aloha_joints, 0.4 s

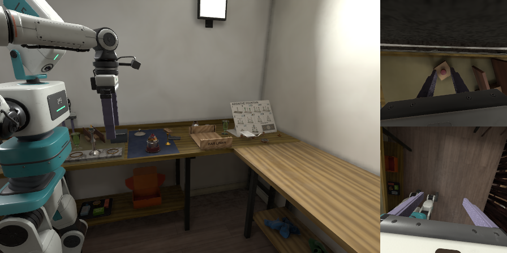R joints -14 137 34 105 -43 88 -145, 380 -284 374, 0 0 -100, 0 -100 0, 128. L joints 104 132 -108 54 -94 79 -155, -81 776 34, 0 0 -100, 98 18 0, 43. Torso joints 400. Base. Camera 459 -927 569, 25 92 -30, 97 -26 1
[1.820, 2.295, -1.877, 0.941, -1.636, 1.381, -2.709, 0.34, -0.252, 2.397, 0.586, 1.831, -0.755, 1.536, -2.537, 1.00, 0.400, 0.000, 0.000, 0.000]

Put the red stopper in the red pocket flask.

[1.818, 2.296, -1.875, 0.942, -1.635, 1.382, -2.708, 0.00, -0.252, 2.397, 0.586, 1.831, -0.755, 1.537, -2.537, 1.00, 0.400, 0.000, 0.000, 0.000]
